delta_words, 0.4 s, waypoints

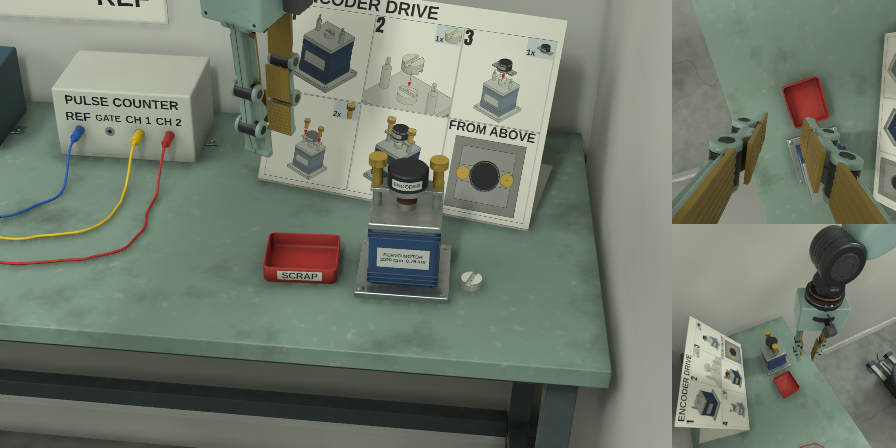R -79 653 1182, 3 100 9, 49 -9 86, 40. Base. Camera 909, 0 56 83, 100 0 0

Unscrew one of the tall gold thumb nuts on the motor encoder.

R left 23 down 17 away 73 tipnear 5 ccw 9 tipleft 1 B500500500
